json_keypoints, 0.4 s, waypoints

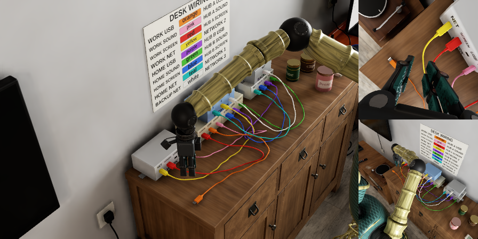R 638 392 94, 0 0 -100, 58 -82 -1, 30. Camera -136 1241 1211, 54 -57 -62, -76 -65 -6
{"arm": {"points": [638.7, 391.5, 213.6, 623.8, 412.3, 93.7, 652.4, 371.7, 93.4]}}

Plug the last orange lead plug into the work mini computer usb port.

{"arm": {"points": [591.8, 405.1, 211.4, 557.2, 419.1, 92.1, 622.2, 393.4, 90.7]}}
